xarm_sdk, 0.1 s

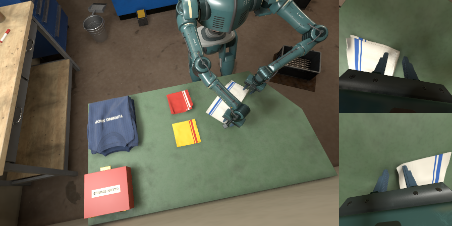R 577 -69 819, -8 -8 -99, -71 -69 11, 37. L 390 119 822, -8 -8 -99, 71 70 -11, 38. Base. Camera 875 -401 1843, -39 -1 -92, 17 98 -8
right.set_servo_cartesian([576.6, -68.7, 818.6, 173.6, 0.0, -45.7])
right.set_gripper_position(288)
left.set_servo_cartesian([390.1, 119.2, 822.4, -173.8, -0.1, 134.4])
left.set_gripper_position(293)
base.move(0.0, 0.0, 0.0)

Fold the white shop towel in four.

right.set_servo_cartesian([585.0, -60.6, 818.7, 176.1, 0.0, -45.7])
left.set_servo_cartesian([398.6, 128.2, 823.5, -176.7, -0.2, 134.4])
base.move(0.0, -0.1, 0.0)
